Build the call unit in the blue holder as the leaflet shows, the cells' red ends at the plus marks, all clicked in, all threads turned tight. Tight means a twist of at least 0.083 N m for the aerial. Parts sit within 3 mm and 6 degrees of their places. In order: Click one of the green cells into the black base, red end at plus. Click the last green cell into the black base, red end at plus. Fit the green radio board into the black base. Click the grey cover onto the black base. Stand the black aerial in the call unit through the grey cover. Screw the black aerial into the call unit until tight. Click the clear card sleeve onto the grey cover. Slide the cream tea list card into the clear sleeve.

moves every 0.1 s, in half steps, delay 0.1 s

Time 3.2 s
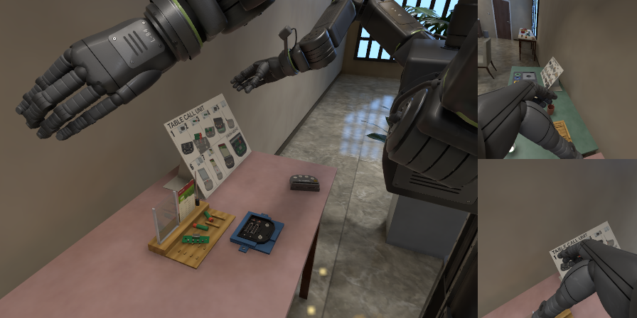C528 R500545437423557470467505594080t513490603i518589604m503590605r489590602l476588586e587495485 L453520327430564532540499592081t513510603i518411604m503411605r489410602l476412586e545472285

B503542500
B502534500
B501526500
B501516500
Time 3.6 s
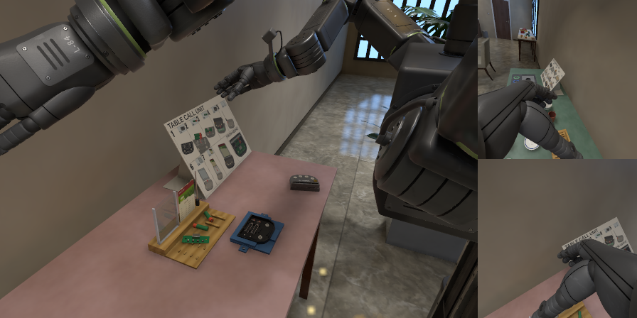C528 R491545422423557470467505594080t513490603i518589604m503590605r489590602l476588586e577495470 L444520312430564532540499592081t513510603i518411604m503411605r489410602l476412586e535472270

hold
hold
hold
L504500502 B500501500
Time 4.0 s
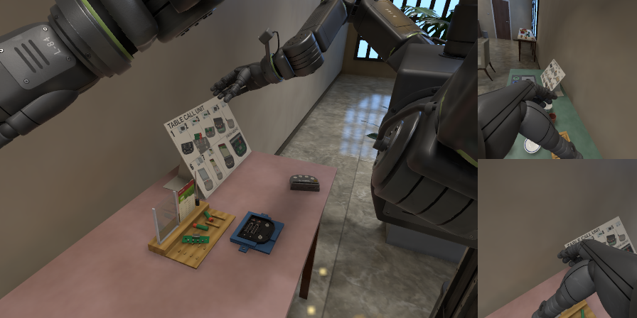C528 R490545421423557470467505594080t513490603i518589604m503590605r489590602l476588586e575495467 L443520311430564531540499592081t513510603i518411604m503411605r489410602l476412586e533472266

L499508498498504497500
L497522502497510490500e480514489
L496540514493520483500e466526480
L500558528490530474500e450542469
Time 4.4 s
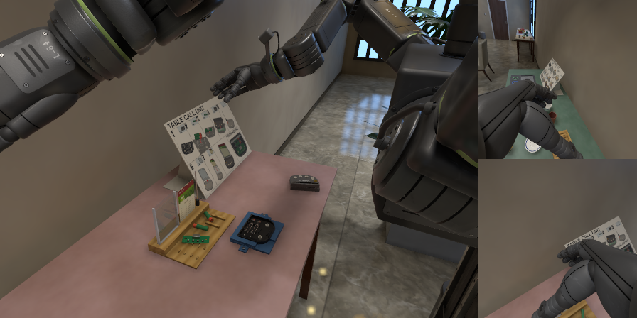C528 R490545420423557470467505594080t513490603i518589604m503590605r489590602l476588586e574495466 L443522311433566533543499590081t513510603i518411604m503411605r489410602l476412586e532472266

L501574538487542468500e440558463
L503590546484552463500e429576456
L508602551484564461500e422596452
L516614556484574461500e418616453
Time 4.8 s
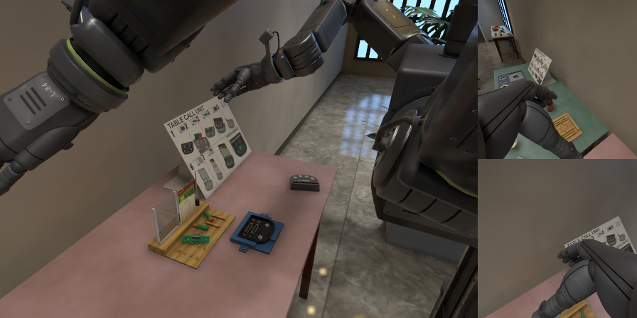C528 R490545421423557470467505594080t513490603i518589604m503590605r489590602l476588586e574495466 L443535318455580540563496578081t513510603i518411604m503411605r489410602l476412586e523481260

L525622560487582461500e419636454
L536624563491590464500e425658458
L546624564497596470500e438676464
L553622564502600478500e453696474
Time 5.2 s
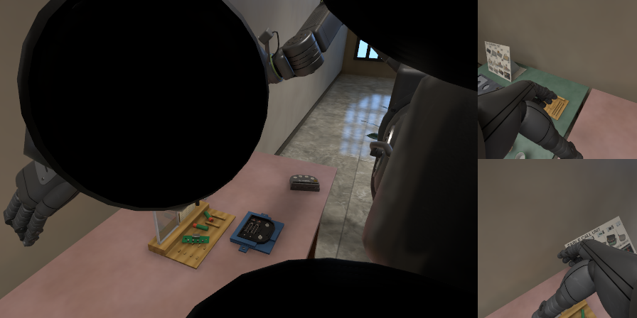C528 R490545420423557470467505594080t513490603i518589604m503590605r489590602l476588586e575495466 L448556328495589546589483541081t513510603i518411604m503411605r489410602l476412586e509502252

L558618561508602486500e472704484
L562614557516600496500e496712498
L565606553523594503500e521712509
L566600547529586511500e544706521
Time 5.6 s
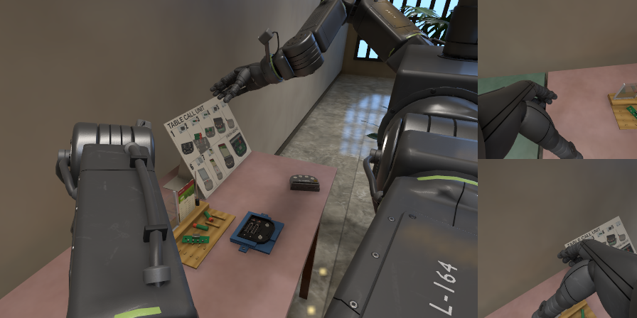C528 R490545420423557470467505594080t513490603i518589604m503590605r489590602l476588586e575495466 L458576338529586543596475485081t513510603i518411604m503411605r489410602l476412586e503534248

L566594543532578521500e567696533
L564588539535568526500e582682543
L559582535536558530500e594662552
L555574531535546533500e603642559
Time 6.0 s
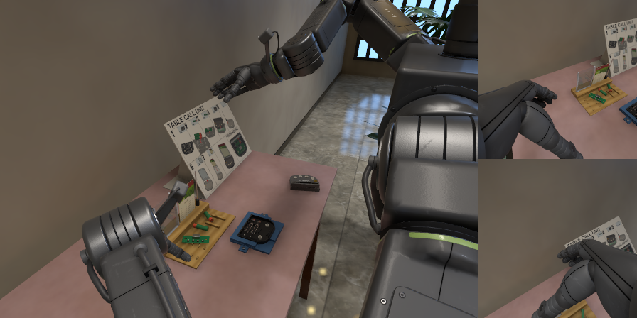C528 R490545420423557470467505594080t513490603i518589604m503590605r489590602l476588586e575495466 L469591345539582543581492442081t513510603i518411604m503411605r489410602l476412586e512567253

L553566528532536537500e607620563
L548560523530526536500e606598564
L541552520525520532500e597578562
L534544515521514529500e586560557
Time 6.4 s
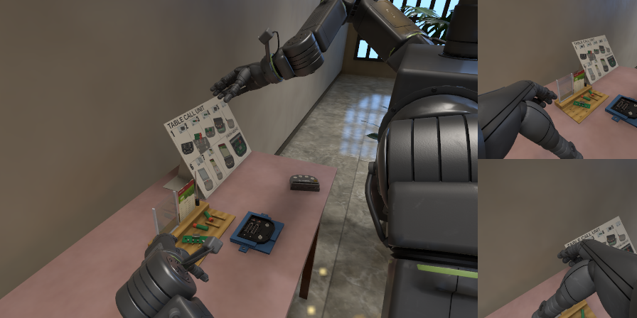C528 R490545420423557470467505594080t513490603i518589604m503590605r489590602l476588586e575495466 L477603350532580551567519428081t513510603i518411604m503411605r489410602l476412586e530589262

L530536513517510525500e572544549
L524528509512506521500e557532539
L517520506508502514500e539520528
Le522512518
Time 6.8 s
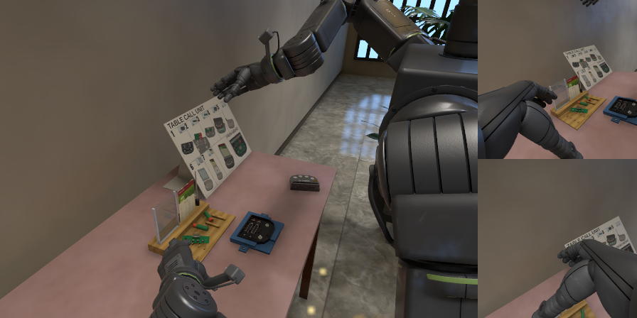C528 R490545421423557470467505594080t513490603i518589604m503590605r489590602l476588586e574495466 L481609352524579557559534427081t513510603i518411604m503411605r489410602l476412586e543597271

L505504501
hold
hold
hold
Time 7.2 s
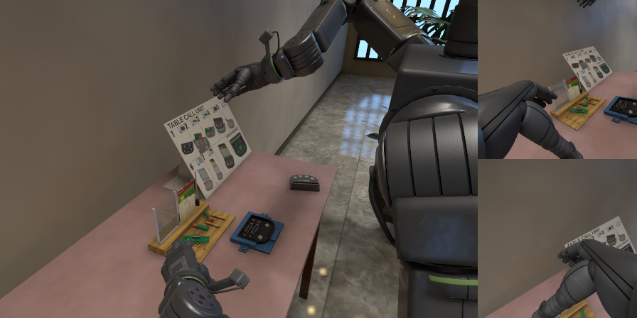C528 R490545421423557470467505594080t513490603i518589604m503590605r489590602l476588586e574495466 L481610353523578558558536427081t513510603i518411604m503411605r489410602l476412586e546599273

hold
hold
L504498500
hold
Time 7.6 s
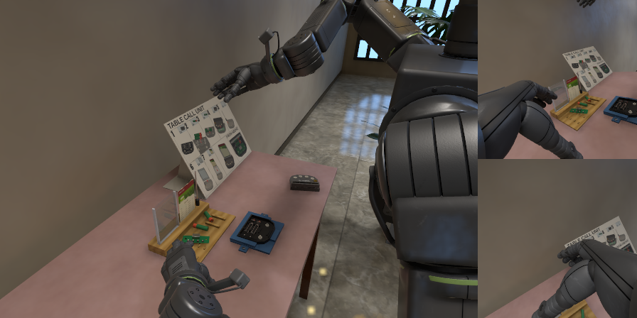C528 R490545421423557470467505594080t513490603i518589604m503590605r489590602l476588586e575495466 L481610353523578558558536427081t513510603i518411604m503411605r489410602l476412586e546599273

hold
hold
hold
R503502498499500498500
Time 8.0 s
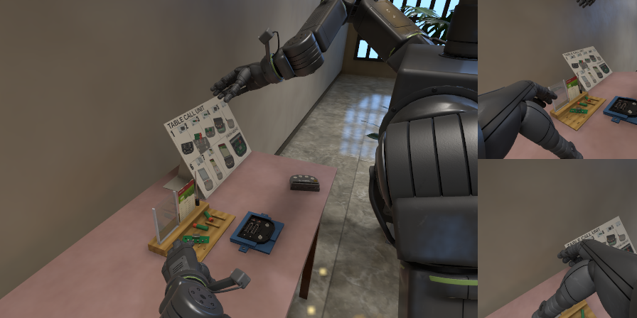C528 R490545421423557470467505594080t513490603i518589604m503590605r489590602l476588586e575495466 L482610353523578558558536427081t513510603i518411604m503411605r489410602l476412586e546599273

R503510494494500494500
R505522485489498488500
R508536477479498480500
R511550466468496472500
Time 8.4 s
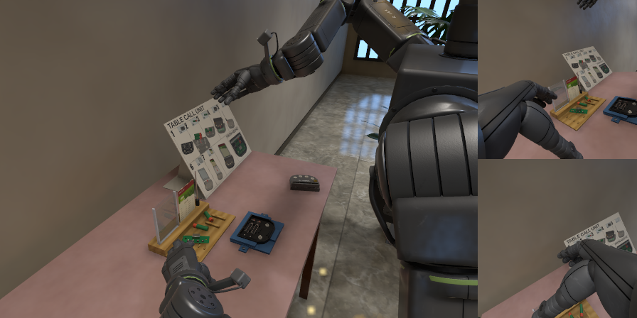C528 R490547419426559468467510594080t513490603i518589604m503590605r489590602l476588586e574496466 L482610353523578558558536427081t513510603i518411604m503411605r489410602l476412586e546599273

R515560454457496465500
R523566439446494457500
R527564422436494452500
R533556405425496449500
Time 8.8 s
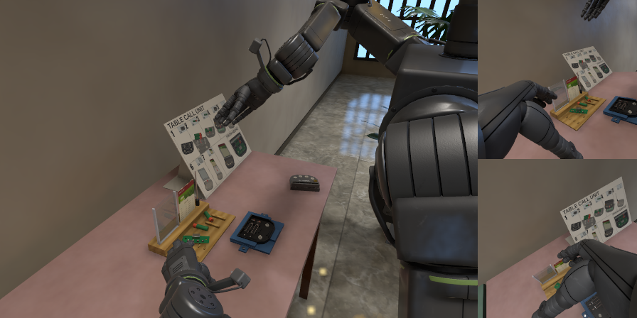C528 R493557411439562451470539587080t513490603i518589604m503590605r489590602l476588586e571499467 L482610353523579558558536427081t513510603i518411604m503411605r489410602l476412586e546599273

R533540389412498447500
R534518377400500446500e473556509
R524490373391504447500e473560509
R512460376381512448500e474564508
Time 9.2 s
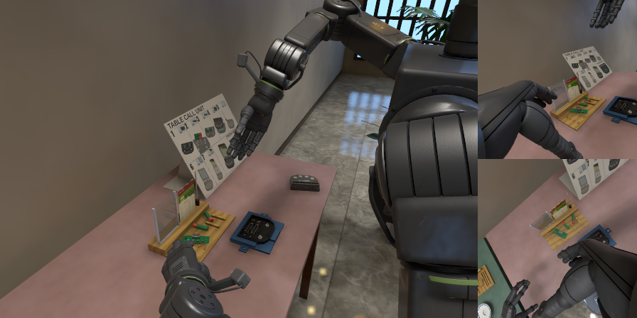C528 R498564391457546422488583555080t513490603i518589604m503590605r489590602l476588586e567507468 L482610353523579558558536427081t513510603i518411604m503411605r489410602l476412586e546599273

R493430387375522450500e477570508
R467406410369534448500e478578506
R440392442366546447500e479586503
R411392482368556446500e483586503
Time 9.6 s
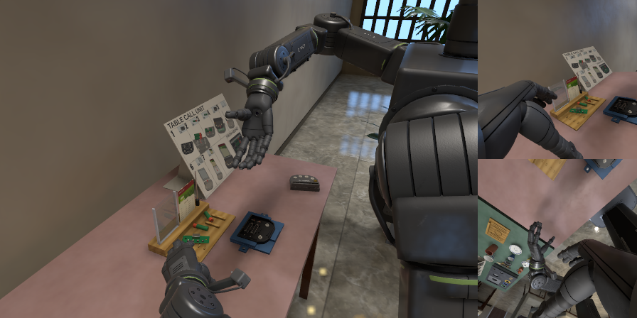C528 R496551373452498412520597487080t513490603i518589604m503590605r489590602l476588586e562517469 L482610353523578558558536427081t513510603i518411604m503411605r489410602l476412586e546599273

R389406524371568443500e487592501 Le498500501
R373434563378576436500e490592499
R367472599385582427500e496596498
R373518621394582420500e499592494
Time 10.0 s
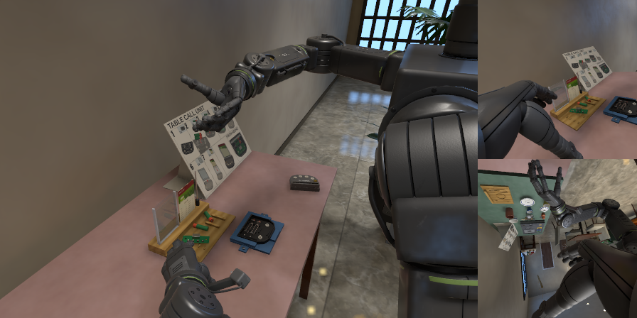C528 R477535377418469452527553420080t513490603i518589604m503590605r489590602l476588586e560530469 L482609353523579558558536427081t513510603i518411604m503411605r489410602l476412586e546599273

R388562631405580414500e505594493
R412602628414574406500e505588488
R439634615423566401500e509584488
R469656596431556399500e511576487
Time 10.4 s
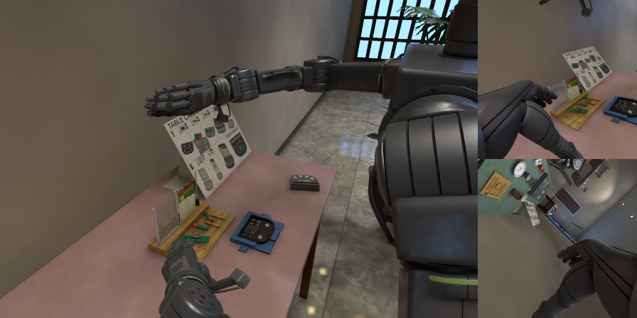C528 R457546400400505503497495400080t513490603i518589604m503590605r489590602l476588586e560544468 L482610353523579558558536427081t513510603i518411604m503411605r489410602l476412586e546599273

R500668581447548399500e515572487
R528674574469538401500e518564487
R555668563487524404500e519556489
R575652547495508411500e520548491
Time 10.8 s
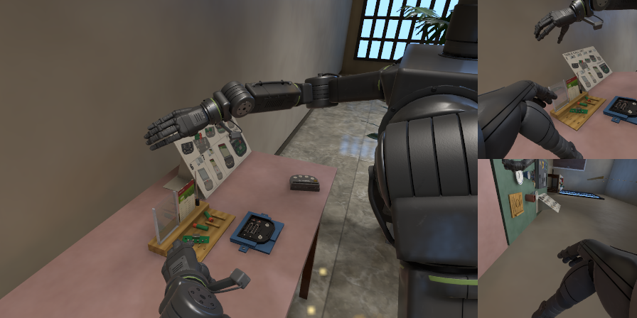C528 R457576415423561519461480410080t513490603i518589604m503590605r489590602l476588586e562556466 L482610353523578558558536427081t513510603i518411604m503411605r489410602l476412586e546599273

R583626533497496421500e518540492
R581598525498486436500e518536492
R570572522497482451500e517530493
R558550517497482463500e513524495
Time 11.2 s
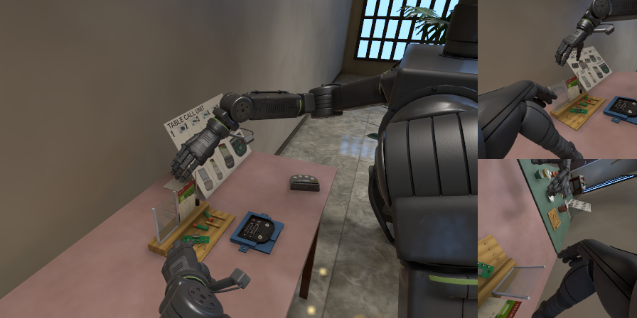C528 R471598421455588517458496409080t513490603i518589604m503590605r489590602l476588586e566564465 L482609353523578558558536427081t513510603i518411604m503411605r489410602l476412586e546599273

R544532512497486474500e509516495
R527516507498490485500e505510497
R514506504
hold
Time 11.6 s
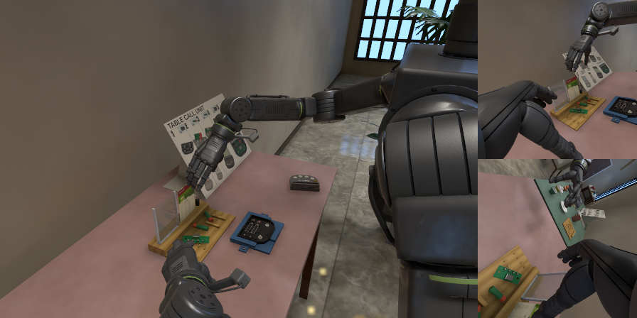C528 R478603423467594512465500406080t513490603i518589604m503590605r489590602l476588586e568567464 L482609353523579558558536427081t513510603i518411604m503411605r489410602l476412586e546599273

hold
hold
hold
hold
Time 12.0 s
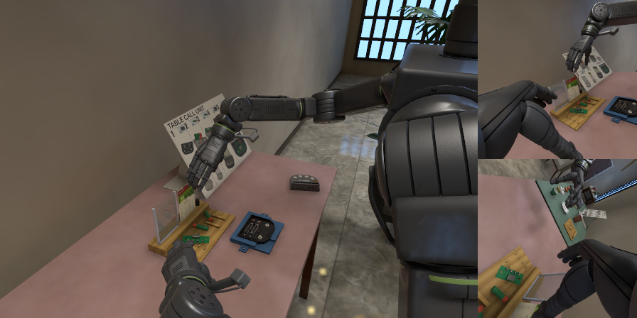C528 R478603423468594512466500406080t513490603i518589604m503590605r489590602l476588586e568567464 L482610353523578558558536427081t513510603i518411604m503411605r489410602l476412586e546599273

R503498498
R504498500
R504498500
hold
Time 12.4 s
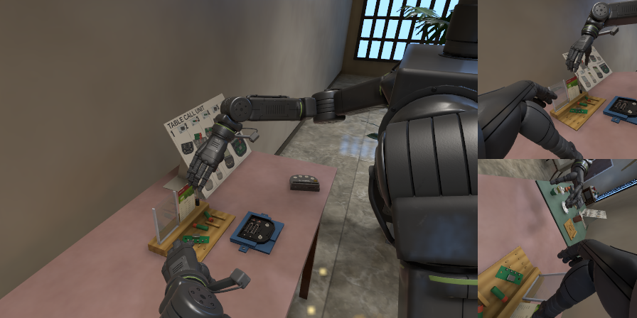C528 R478603423468594512466500406080t513490603i518589604m503590605r489590602l476588586e568567464 L482610353523578558558536427081t513510603i518411604m503411605r489410602l476412586e546599273

hold
hold
Ri499500500m500492500r500497501
Ri497500500m500471494r500480500l501490505
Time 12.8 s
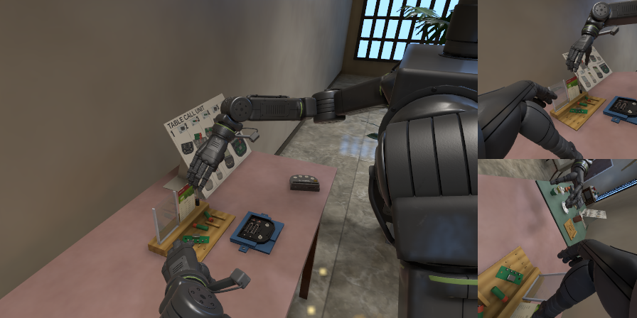C528 R479603423468594512466500406080t513490603i518589604m503590605r489590602l476588586e568567464 L482610353523578558558536427081t513510603i518411604m503411605r489410602l476412586e546599273

Ri496500500m501453476r501451484l504464503
Ri496500500m502457464r502448462l506446484
Rm502475466r502466455l505456462
Rl502479462
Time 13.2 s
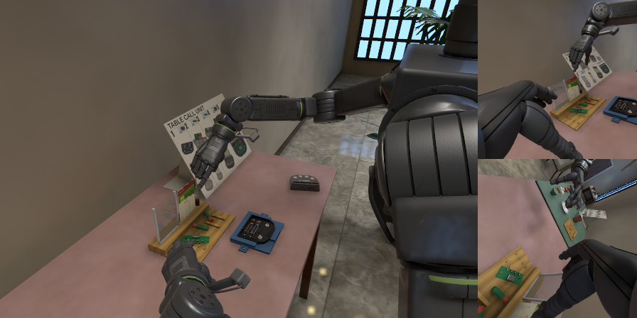C528 R479603423468594512465500406062t513490603i513589604m505541578r491537579l481542583e568567464 L482610353523578558558536427081t513510603i518411604m503411605r489410602l476412586e546599273

hold
Rm500499495r500500496l500501493
R500506500t500503501i500496501m500500497r500500498l500501497
R492534507t500509501i500490501
